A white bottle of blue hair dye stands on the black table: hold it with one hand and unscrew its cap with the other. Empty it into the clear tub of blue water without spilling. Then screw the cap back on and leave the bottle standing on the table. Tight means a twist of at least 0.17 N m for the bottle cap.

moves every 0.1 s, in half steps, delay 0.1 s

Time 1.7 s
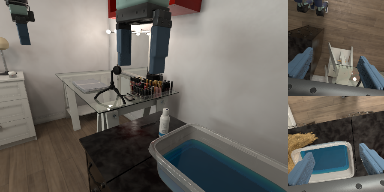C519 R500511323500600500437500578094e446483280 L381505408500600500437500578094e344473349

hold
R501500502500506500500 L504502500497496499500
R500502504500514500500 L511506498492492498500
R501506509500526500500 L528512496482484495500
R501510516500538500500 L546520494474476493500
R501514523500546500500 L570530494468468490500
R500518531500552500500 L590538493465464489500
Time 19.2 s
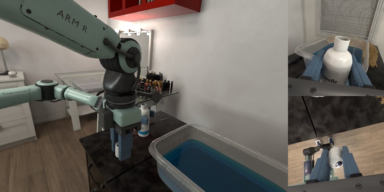C519 R490563322500600500558500418028e441480271 L515562373590500457457512410048e390558418

L572454490538466485500
L577464487539466487500
L580472488540466489500
L580480485541466490500
L583488485542466492500
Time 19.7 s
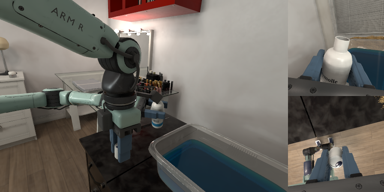C519 R490563321500600500558500418028e441480271 L527555371597500476477536410048e400564411

L582494484541468493500
L582498484540468496500
L576502485538470497500
L570506487537472498500
L561508488533476500500
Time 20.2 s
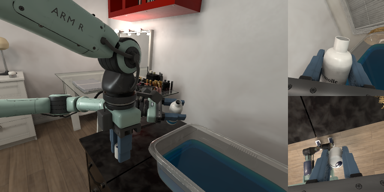C519 R490563321500600500558500418028e441480271 L545553369600500499499562422048e417564393

L552508489529480501500
L541508490523482502500
L533506493518486503500
L525504494513490501500
L517504497508494502500
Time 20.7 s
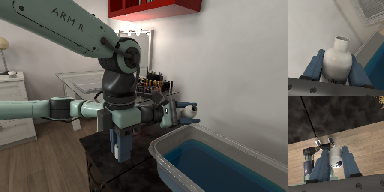C519 R490563321500600500558500418028e441480271 L553555367599500511508574433048e424563383

hold
hold
hold
hold
L499502503513500501500
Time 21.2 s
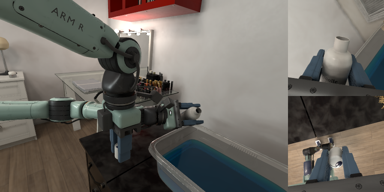C519 R490563321500600500558500418028e441480271 L556555366599500514509577436048e426562379

L499504506523500502500
L499508510538500504500
L499510510546500506500
L499510510552500507500
L499508510552500507500
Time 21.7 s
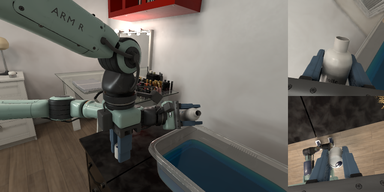C519 R490563321500600500558500418028e441480271 L555557368599500514507588452048e425560381

L498504508552500507500
L497502507555500508500
L499500506555500508500
L499498503555500508500
L501494502553500509500
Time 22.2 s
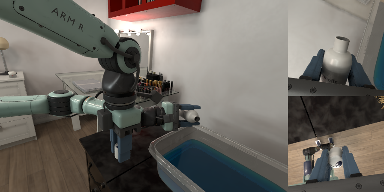C519 R490563321500600500558500418028e441480271 L555557369599500514502599487048e425555382

L500488500552500507500
L499484498554500506500
L501482497554500506500
L501482494555500508500
L501482494555498508500
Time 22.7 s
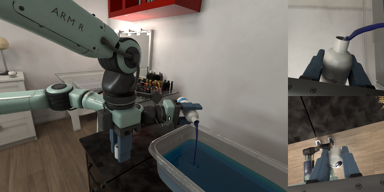C519 R490563321500600500558500418028e441480271 L555555369599500514498598519048e425549381

L502482492553500509500
L501484490552500507500
L502482489552500507500
L501484487552500507500
L501484487549500507505
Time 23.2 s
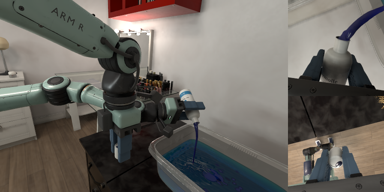C519 R490563321500600500558500418028e441480271 L555552367599500514492585553048e426542379

L501488487545500507500
L500488488539500506500
L501492490531500504500e501490490
L500494493524500504500
L501496494517500501500
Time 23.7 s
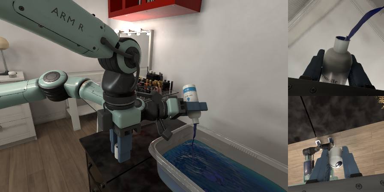C519 R490563321500600500558500418028e441480271 L556550365599500514489564576048e426537375

R500500500 L501496497513500501500
L501498497
L501498497506500501500
hold
hold
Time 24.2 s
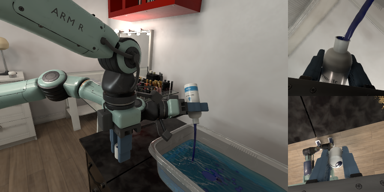C519 R490563321500600500558500418028e440480271 L556549364599500514489558581048e426537374

L500500500
hold
hold
hold
hold
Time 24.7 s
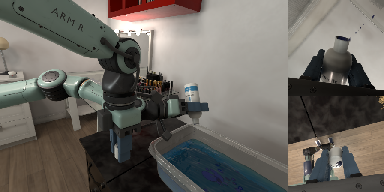C519 R490563321500600500558500418028e441480271 L556549364599500514488558581048e426537374

hold
hold
hold
hold
L499502503489500498500
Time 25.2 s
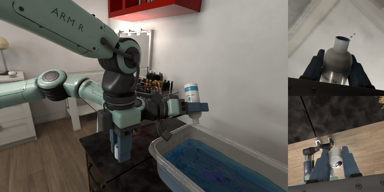C519 R490563321500600500558500418028e441480271 L556549364599500514488558581048e426537374

L498506508476500496500
L499510513464500495500
L498512515454500494500
L498514515448500493500
L498516515446500494500
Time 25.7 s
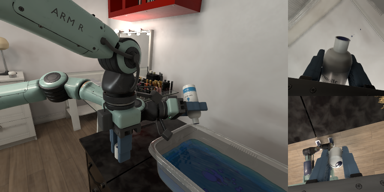C519 R490563321500600500558500418028e440480271 L556550366599500514490570571048e426539376

L498518515446500494500
L499516513447500491500
L499518510445500492500
L498516508447500491500
L498516508445500492500
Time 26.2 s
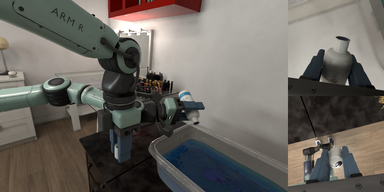C519 R490563321500600500558500418028e440480271 L555554368599500514495592538048e425546380

L499516506445500492500
L500516504446500494500
L501514502446500494500
L501512502448500493500
L500508500448500493500
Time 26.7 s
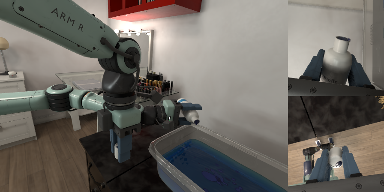C519 R490563321500600500558500418028e440480271 L555557369599500514499600502048e425552381

L496504498449508494500
L492498495452516495500
L485494498452522495500
L476490499453524497500
L463490502454526498500
